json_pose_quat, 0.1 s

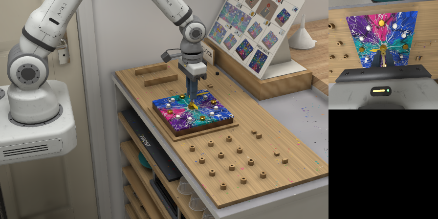R 553 -11 101, -1 0 -100, -17 99 0, 14. Base. Camera 115 -1494 952, 20 84 -51, 97 -24 -2
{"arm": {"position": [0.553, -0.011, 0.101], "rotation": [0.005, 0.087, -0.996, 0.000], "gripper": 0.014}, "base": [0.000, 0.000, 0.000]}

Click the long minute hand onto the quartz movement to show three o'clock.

{"arm": {"position": [0.554, -0.011, 0.099], "gripper": 0.000}}
